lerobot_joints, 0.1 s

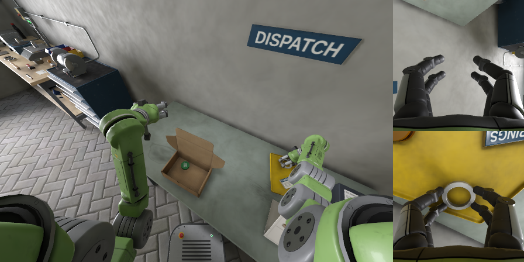R joints 45 43 9 28 32 -92 -119, 501 -595 20, 9 2 -100, -18 98 0, 54, tips 19 -35 146, 18 35 146, -18 33 146, -18 -33 146. L joints -5 -31 77 106 31 -110 -52, 536 174 457, 88 0 -47, 0 100 0, 54, tips 18 35 147, 18 -35 147, -18 -35 147, -18 35 147. Torso joints 821. Base. Head 0 50. Camera 110 -1 814, 64 0 -77, 0 -100 0
{"right_j1.pos": 45.3, "right_j2.pos": 43.4, "right_j3.pos": 8.9, "right_j4.pos": 27.6, "right_j5.pos": 31.9, "right_j6.pos": -92.1, "right_j7.pos": -119.1, "right_grip.pos": 43, "right_thumb_x.pos": 18.7, "right_thumb_y.pos": -34.6, "right_thumb_z.pos": 146.2, "right_index_x.pos": 18.4, "right_index_y.pos": 35.5, "right_index_z.pos": 146.0, "right_middle_x.pos": -18.4, "right_middle_y.pos": 33.4, "right_middle_z.pos": 145.9, "right_ring_x.pos": -18.4, "right_ring_y.pos": -32.9, "right_ring_z.pos": 146.0, "left_j1.pos": -5.5, "left_j2.pos": -30.6, "left_j3.pos": 76.8, "left_j4.pos": 106.4, "left_j5.pos": 31.0, "left_j6.pos": -110.4, "left_j7.pos": -51.9, "left_grip.pos": 43, "left_thumb_x.pos": 18.5, "left_thumb_y.pos": 35.1, "left_thumb_z.pos": 146.5, "left_index_x.pos": 18.4, "left_index_y.pos": -34.9, "left_index_z.pos": 146.6, "left_middle_x.pos": -18.4, "left_middle_y.pos": -35.0, "left_middle_z.pos": 146.7, "left_ring_x.pos": -18.4, "left_ring_y.pos": 35.0, "left_ring_z.pos": 146.7, "t1.pos": 821.2, "forward.pos": 0.0, "left.pos": 0.0, "turn_left.pos": 0.0, "pan.pos": 0.0, "tilt.pos": 50.0}

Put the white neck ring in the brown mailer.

{"right_j1.pos": 45.2, "right_j2.pos": 43.1, "right_j3.pos": 9.2, "right_j4.pos": 27.8, "right_j5.pos": 31.9, "right_j6.pos": -92.3, "right_j7.pos": -119.0, "right_grip.pos": 31, "right_thumb_x.pos": 18.5, "right_thumb_y.pos": -24.1, "right_thumb_z.pos": 144.2, "right_index_x.pos": 18.4, "right_index_y.pos": 18.7, "right_index_z.pos": 142.7, "right_middle_x.pos": -18.4, "right_middle_y.pos": 19.3, "right_middle_z.pos": 143.1, "right_ring_x.pos": -18.4, "right_ring_y.pos": -18.3, "right_ring_z.pos": 143.4, "left_j1.pos": -5.5, "left_j2.pos": -30.5, "left_j3.pos": 76.8, "left_j4.pos": 106.3, "left_j5.pos": 30.9, "left_j6.pos": -110.4, "left_j7.pos": -51.8, "left_grip.pos": 43, "left_thumb_x.pos": 18.5, "left_thumb_y.pos": 35.3, "left_thumb_z.pos": 146.6, "left_index_x.pos": 18.4, "left_index_y.pos": -34.8, "left_index_z.pos": 146.8, "left_middle_x.pos": -18.4, "left_middle_y.pos": -35.3, "left_middle_z.pos": 146.7, "left_ring_x.pos": -18.4, "left_ring_y.pos": 35.7, "left_ring_z.pos": 146.7, "t1.pos": 821.0, "forward.pos": -0.1, "left.pos": 0.0, "turn_left.pos": 0.0, "pan.pos": 0.0, "tilt.pos": 50.0}
